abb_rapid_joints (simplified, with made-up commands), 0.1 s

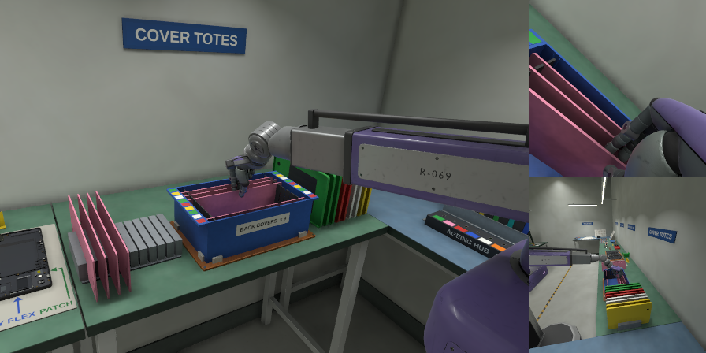R joints -11 81 112 -23 -42 26, 755 94 110, 10 -12 -99, 99 -8 11, 10, tips 13 35 121, 24 59 122, 4 62 121, -8 29 65, -17 31 56. Torso joints 691. Base. Camera -21 591 539, 74 -55 -38, -57 -82 9
MoveAbsJ [-10.9,81.0,111.6,-23.5,-42.2,25.8], v10, fine, tool0;
g_MoveTo 9.9;
Set_thumb [13.1,35.4,121.4];
Set_index [23.6,59.1,122.2];
Set_middle [4.3,61.6,121.4];
Set_ring [-8.0,28.8,64.6];
Set_little [-17.3,30.9,56.2];
Set_torso [691.0];
Set_base [0.0,0.0,0.0];

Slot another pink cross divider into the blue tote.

MoveAbsJ [-11.3,83.2,109.3,-20.5,-43.7,21.2], v150, fine, tool0;
g_MoveTo 7.6;
Set_thumb [15.1,37.4,122.4];
Set_index [23.6,58.6,122.2];
Set_middle [6.4,61.0,122.9];
Set_ring [-9.0,31.8,77.6];
Set_little [-18.3,32.9,71.2];
Set_base [0.0,-0.1,0.0];
